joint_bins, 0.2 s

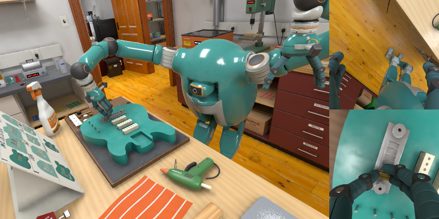R joints 124 81 -100 88 -61 92 112, 493 -325 951, -24 8 -97, -13 99 11, 9, tips 0 -16 146, 12 6 145, -12 15 147. L joints 84 124 -24 119 -47 110 -23, 287 380 1134, 0 1 -100, 50 -87 0, 126, tips 0 75 145, 12 -74 147, -12 -74 147. Torso joints 405. Base. Camera 959 438 1397, -67 -57 -48, -60 79 -11

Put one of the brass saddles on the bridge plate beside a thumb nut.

127 128 128 128 128 127 128 0 128 128 128 128 128 128 128 128 128 128 128 128 128 128 128 128 255 128 128 128 128 128 128 128 128 128 128 128 128 128
